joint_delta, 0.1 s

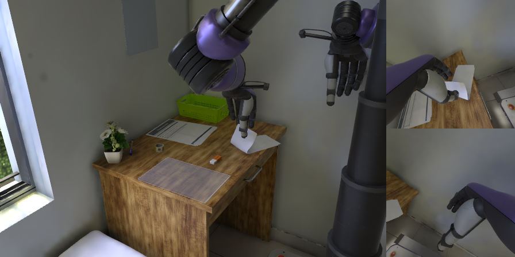R joints -39 1 -30 141 -57 -112 96, 205 -329 1017, 0 0 -100, 3 -100 0, 118, tips 16 -21 214, 37 123 219, 7 123 219, -22 124 213, -48 128 191. L joints 42 8 -88 78 49 -40 -5, 510 -187 843, -3 -1 -100, -21 98 0, 73, tips 28 -51 218, 37 -150 219, 7 -150 220, -22 -151 213, -48 -155 191. Torso joints 806. Camera -24 1036 1445, 50 -76 -41, -84 -54 -2

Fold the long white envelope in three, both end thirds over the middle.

R499501499500499501502500t500500500i500501500m500500500l500500500 L441507547542324457672499t500500500i500500500m500500500r500500500l500500500
